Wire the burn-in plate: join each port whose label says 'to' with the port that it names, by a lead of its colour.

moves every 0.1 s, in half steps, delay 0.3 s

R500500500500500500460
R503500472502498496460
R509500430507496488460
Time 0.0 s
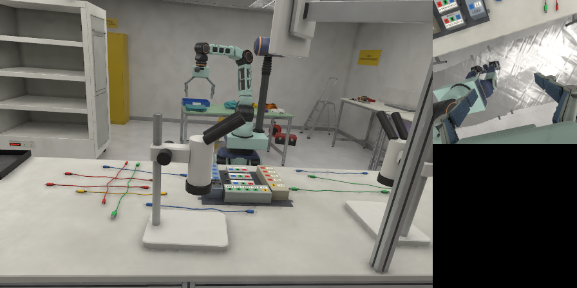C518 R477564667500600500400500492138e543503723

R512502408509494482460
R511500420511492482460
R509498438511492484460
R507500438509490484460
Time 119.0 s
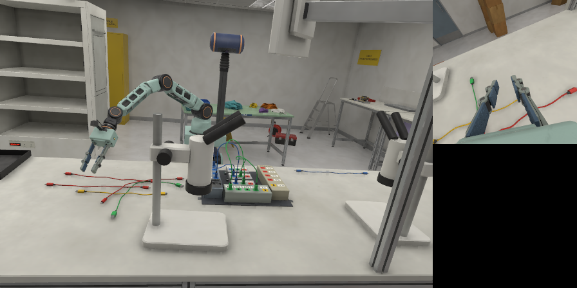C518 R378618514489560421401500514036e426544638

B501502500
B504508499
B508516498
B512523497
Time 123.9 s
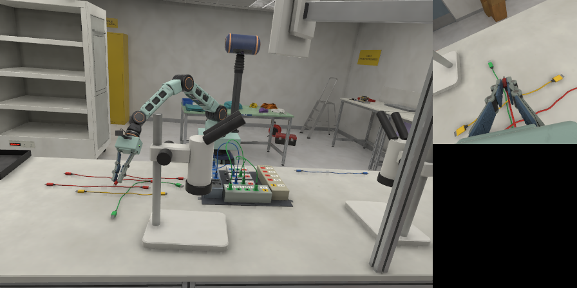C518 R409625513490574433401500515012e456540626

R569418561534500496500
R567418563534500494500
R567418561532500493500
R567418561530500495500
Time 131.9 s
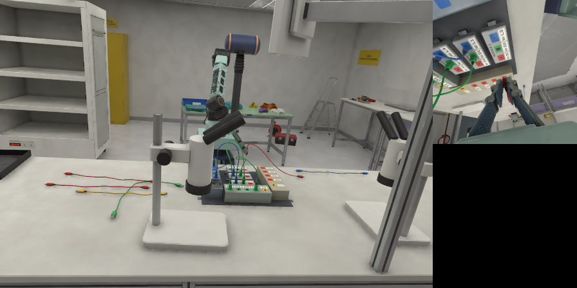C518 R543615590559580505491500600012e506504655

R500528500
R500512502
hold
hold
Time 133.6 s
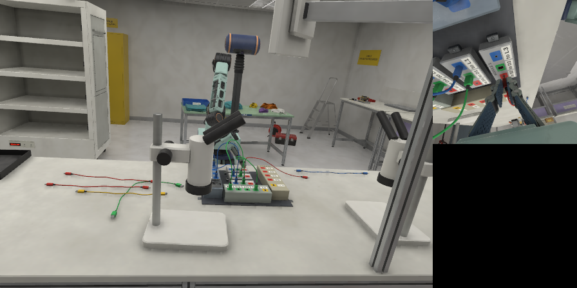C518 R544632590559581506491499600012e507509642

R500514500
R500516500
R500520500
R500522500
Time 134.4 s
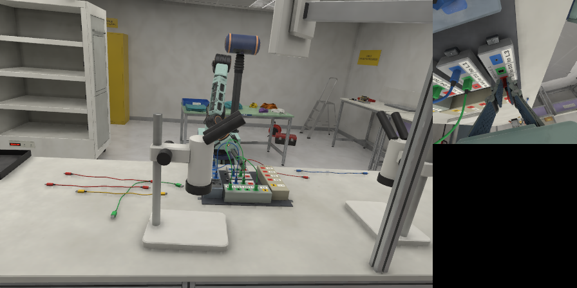C518 R544635590560580506491500600012e507511639

R500500498500500504500
hold
hold
hold
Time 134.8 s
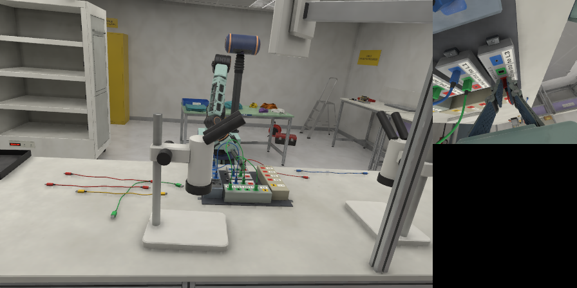C518 R544635590560579506490499600012e506511638

hold
R500500500500500502512
R498500500
R498500500500500502500
hold
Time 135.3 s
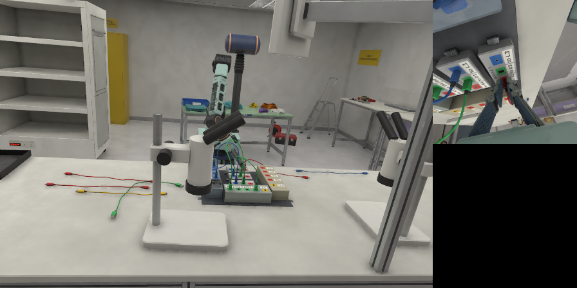C518 R544635590559580506490500600012e507511639

hold
hold
R486458499
R472414497
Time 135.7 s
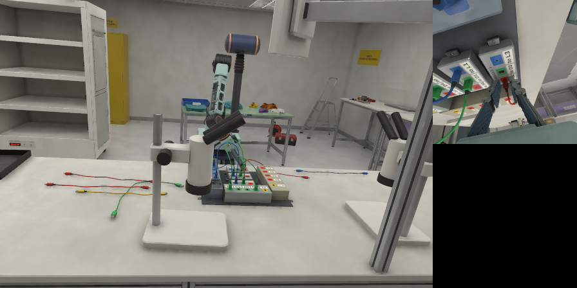C518 R543635590558581506490499600024e507511639

R474386497
R490378498
R506374494502502498500
R521380487502504496512
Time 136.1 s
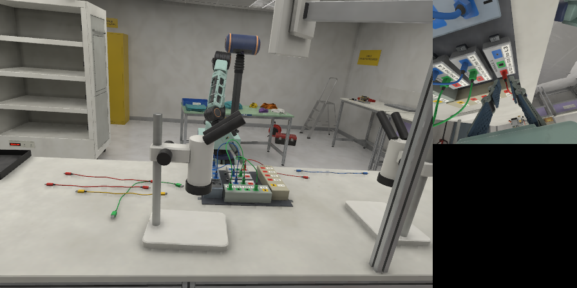C518 R540623590558581506491500600024e506507646

R549408470502506494500
R582442458500508492500
R606472457500510492500
R615492469500512492500
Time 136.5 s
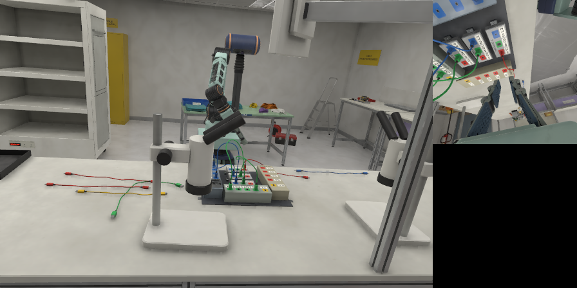C518 R542598588559581504493500600029e506502660

R621504489498514490500
R624512510498514490500
R613528529498514490500
R606546541498514490500
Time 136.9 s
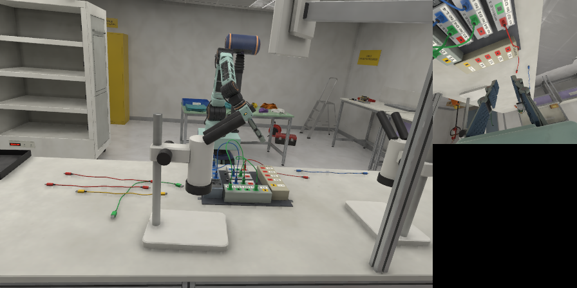C518 R564592580564577500501499600036e509503658

R598560548498514490500
R592570550498514490500
R586576552496514492500
R582584554496514492500
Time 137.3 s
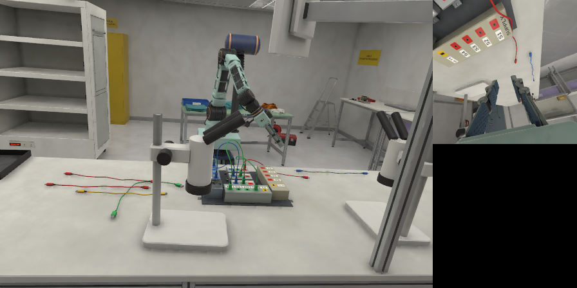C518 R588599587569573493511499599036e513503659

R576590549498510494500
R568596543500508498500
R551594528e564538451
R531586517
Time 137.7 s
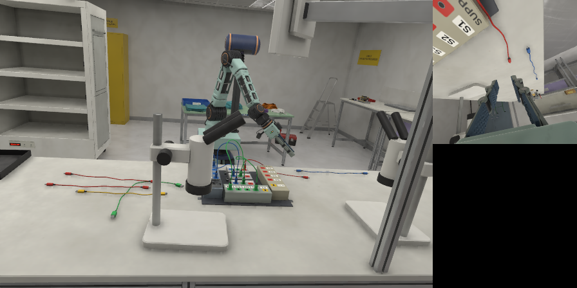C518 R607615598572568485520500598036e519504656

R514552507
R502520502
hold
hold
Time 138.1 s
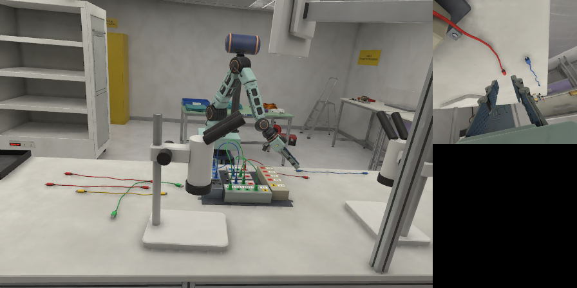C518 R617634603572567484522499597036e531512645

R516510497498498500497
R532518491
R545528488500496502500
R547534488500496502500
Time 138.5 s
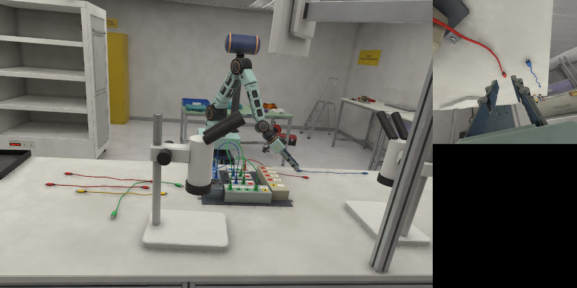C518 R617634603572567484522499597036e533513644

R536536492
R524536495498498500500
R512524497
R504512498
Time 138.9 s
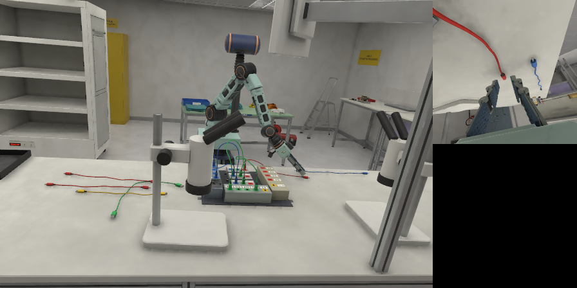C518 R627641600572567486520500598033e539519639

R500506500500500500467
hold
hold
hold
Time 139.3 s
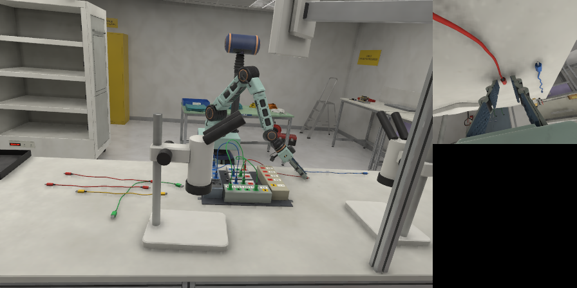C518 R629644600573567486519501598033e543523636

hold
hold
hold
hold
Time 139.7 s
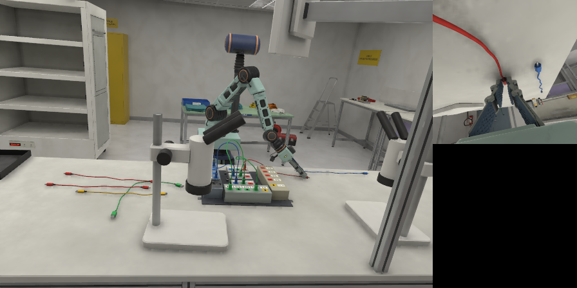C518 R629644600573567486519500598013e543523636

R478466491502500504500
R463432484504498510500
R463434486503496514500e439458519
R473458487503496518500e477472527
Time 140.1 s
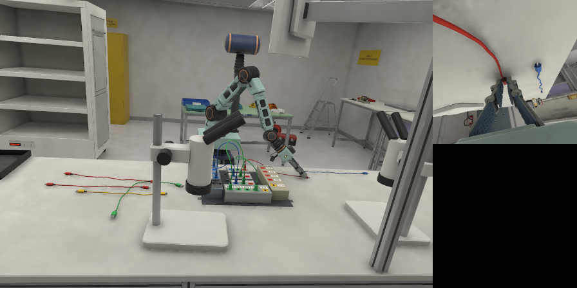C518 R629644600573567486519500598012e544523636

R479472487503494522500e506480538
R477474487503494522500e524484547
R474472491503494524500e532488549
R470466489504492534500e538492552
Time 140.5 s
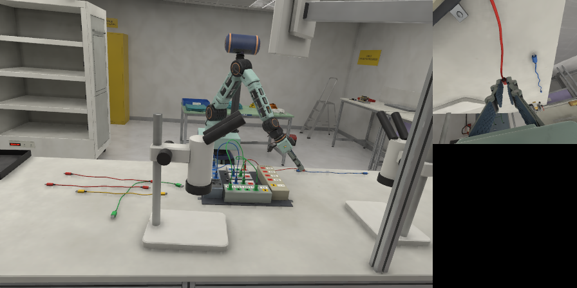C518 R622632597565575489516500599012e533515640

R463458484506490546500
R455454480506490554500
R449452478503488560500
R445454478503488562500
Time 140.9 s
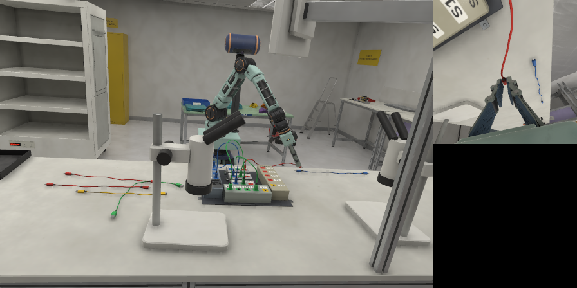C518 R615626594547588495510500600012e539512651

R443456477501488564500
R441462479501486564500
R441468479501486562500
R437480477499488564500
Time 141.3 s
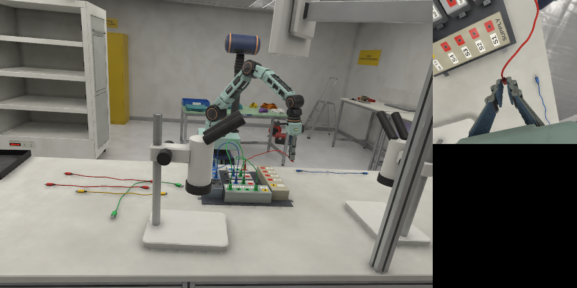C518 R604615589506600500502500600012e550516655

R431496475497492564500
R427514475497494560500
R423534475500496552500
R437556479500500536500
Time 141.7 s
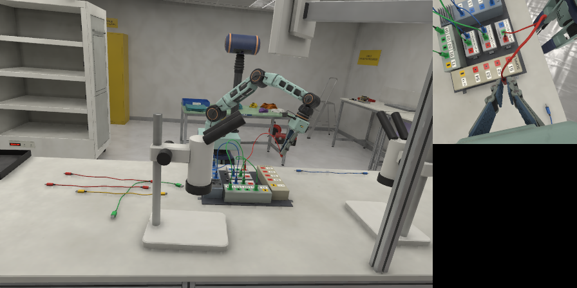C518 R590609583461592497494500600012e562528652

R466576488499500516500
R488568497
R500534502
hold
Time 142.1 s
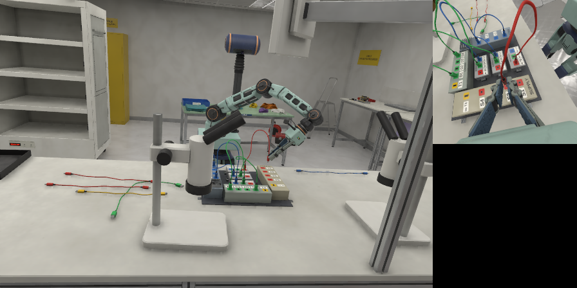C518 R576617578433574496493499600012e572541648

hold
hold
hold
hold
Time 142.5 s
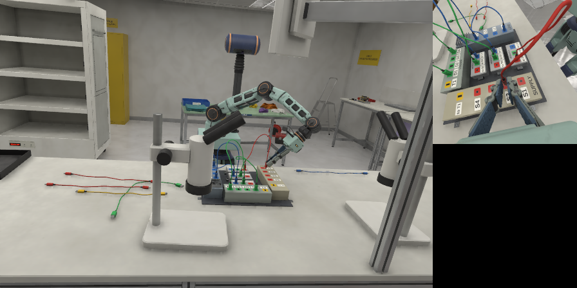C518 R576624578433574495492499600012e574544647

R500502500
R498506498
R498510498
R498512498
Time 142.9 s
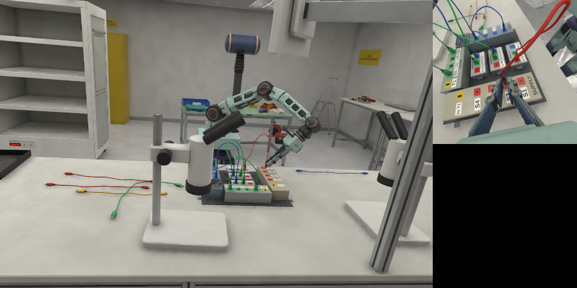C518 R576624578433574495492499600012e573544647

R500512500
R500510500
R500510500
R500510500500500498500
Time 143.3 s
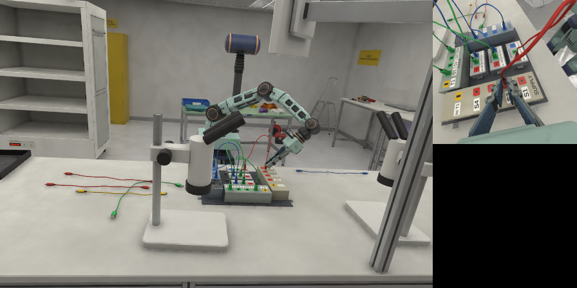C518 R576626578433574496492499600012e574545647

R500510500
R500512500
R500516500
R500518500
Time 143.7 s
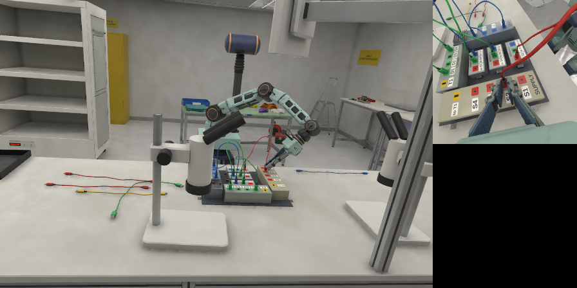C518 R575628578433574496492499600012e574546647

R500520500
R500522500
R500522500
R500524500
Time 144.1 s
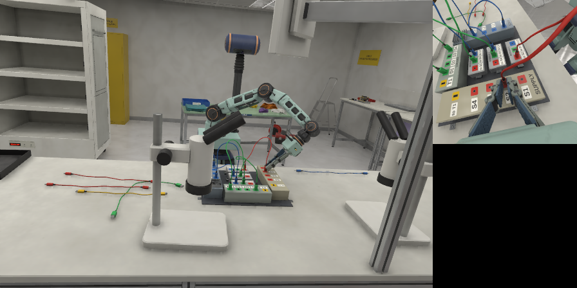C518 R575629578433574495492499600012e574546647

R500528500
R500532500
R502502498502500500500
R500502498502500498500
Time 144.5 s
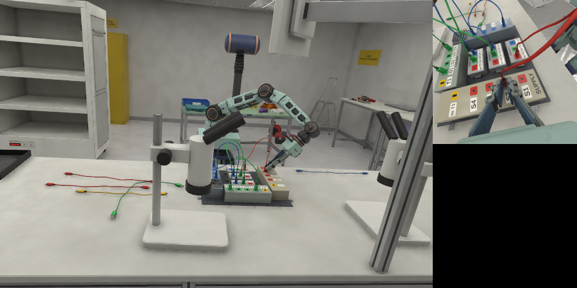C518 R576630578433574495492500600012e575548646

hold
hold
hold
hold
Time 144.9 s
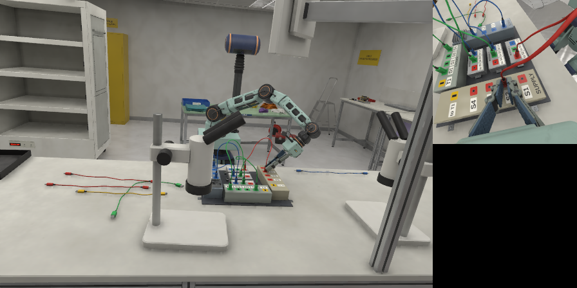C518 R576630578432574496492499600012e575548646

R500502500500500498511
hold
hold
R500500502
hold
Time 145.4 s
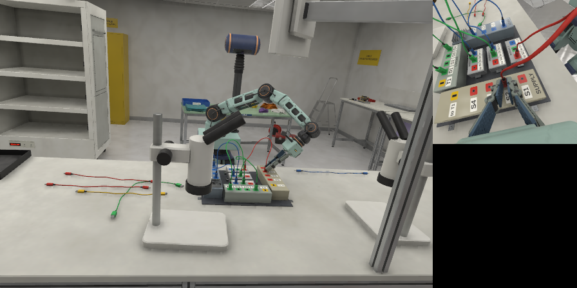C518 R576630578433574496492499600015e575547646

hold
R504494498500500496500
R516466501503500486500
R528436501503500474500
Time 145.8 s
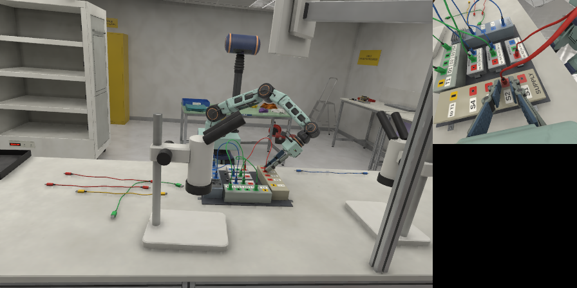C518 R575630578433574496492499600023e575547647

R522422501504500456500
R506426498505500444513
R494426498505502436500
R494426498505502438500
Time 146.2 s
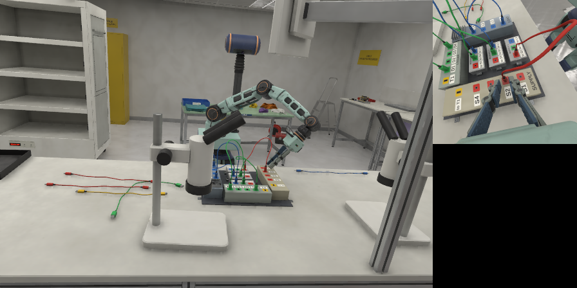C518 R579623578441581496492499600023e571540647

R490410498504500454500
R482398497503500472500
R454408496503500488500
R420428490
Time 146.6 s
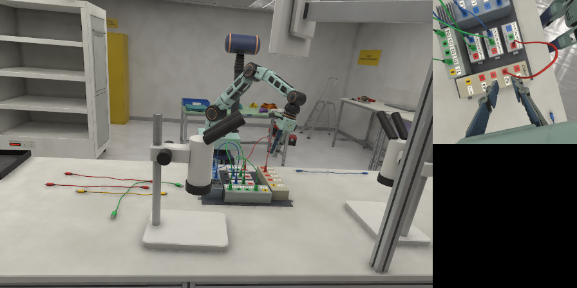C518 R579607578482598499492499600036e549518651

R394458487
R382482489
R376492488500502504500
R378496489500502508500
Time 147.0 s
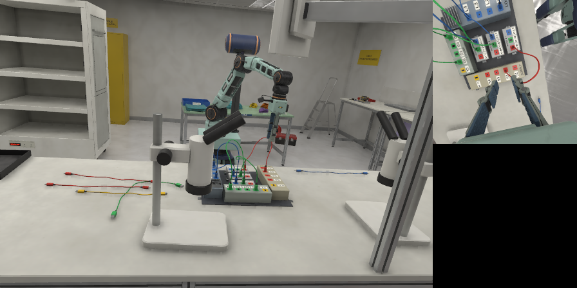C518 R569587577495600500491500600037e536509655

R378498489500502510500
R378500489499502512500
R376500488499500514500
R382502489499500516500
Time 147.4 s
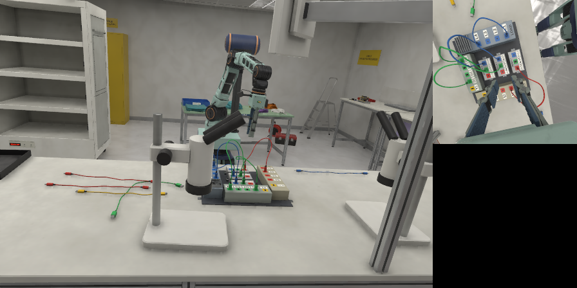C518 R543585575493600500492500600037e526505658

R380504489499502518500
R380506489499502518500
R380508487499500518500
R382510489499500518500
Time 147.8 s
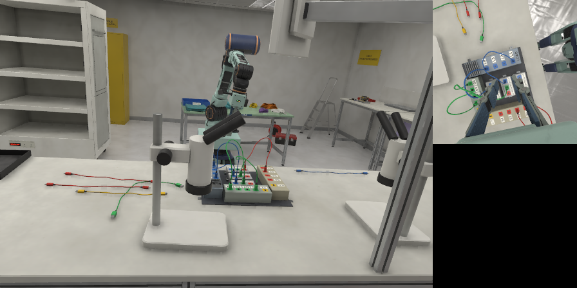C518 R517585572484599499493499600037e520504658

R380512489499502518500
R382516489497502518500
R384520489497500518500e501510474
R384520489499500518500
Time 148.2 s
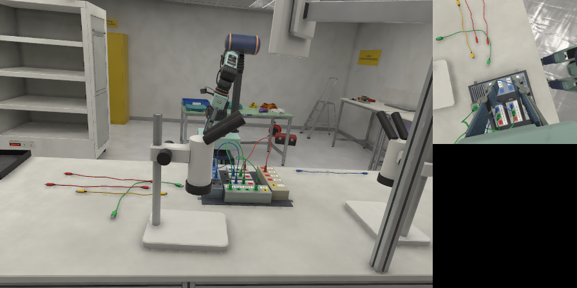C518 R491587570471596499494499600037e517504655

R384524489499500520500
R382526489497500518500
R384526491497500518500
R384526489497500518500
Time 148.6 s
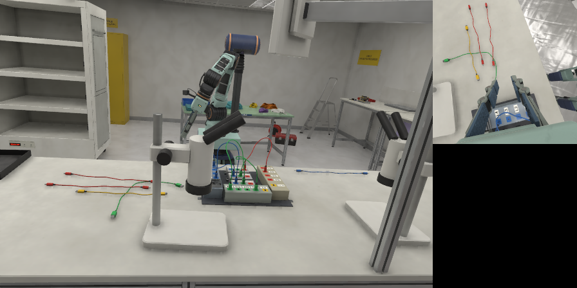C518 R465591567460592499495499600037e517507649

R384528487499500518500
R384526489499500518500
R384526489497500518500
R386528487497500518500
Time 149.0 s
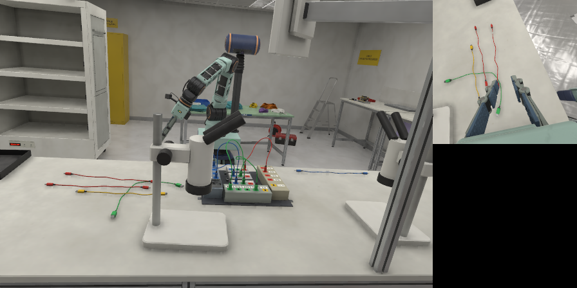C518 R440597565448586498495499600037e514511640

R386530487497500518500
R385528485497500518500
R382528487497500518500
R384528487499500518500
